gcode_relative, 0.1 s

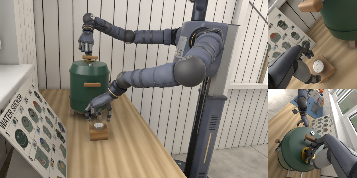R 612 -50 1077, 0 0 -100, -1 100 0, 21, tips 15 29 124, 24 65 125, 6 65 125, -10 40 66, -21 39 59. L 527 237 842, 0 -1 -100, -100 7 0, 66, tips 15 -6 125, 23 -87 125, 6 -87 125, -10 -40 66, -22 -40 59. Base. Camera 474 1062 1251, -11 -95 -30, -99 9 8

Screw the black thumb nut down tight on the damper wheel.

T1 G91 G1 X0.0 Y0.0 Z0.0 A-0.1 B0.2 C-10.3 S5.2
T1 M100 (thumb) 0.6 1.5 -0.3
T1 M100 (index) -0.5 -1.1 -0.3
T1 M100 (middle) -0.4 -1.0 -0.4
T2 G91 G1 X0.0 Y0.0 Z0.0 A0.0 B0.0 C0.0 S65.4
